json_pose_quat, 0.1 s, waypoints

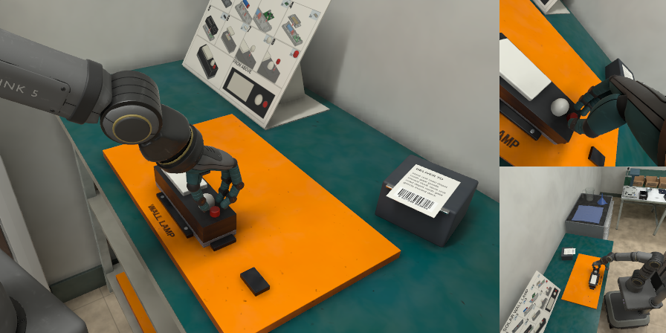R 380 -150 83, 0 0 -100, 94 -34 0, 15, tips 13 25 104, 18 53 105, 3 53 105. Camera 11 -481 499, 66 48 -58, 60 -80 3
{"arm": {"position": [0.380, -0.150, 0.083], "rotation": [0.001, -0.819, -0.573, -0.001], "gripper": 0.015, "thumb": [0.013, 0.025, 0.104], "index": [0.018, 0.053, 0.105], "middle": [0.003, 0.053, 0.105]}}

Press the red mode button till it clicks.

{"arm": {"position": [0.374, -0.151, 0.089], "rotation": [-0.001, -0.816, -0.577, 0.002], "gripper": 0.020, "thumb": [0.013, 0.024, 0.104], "index": [0.018, 0.056, 0.105], "middle": [0.003, 0.056, 0.105]}}
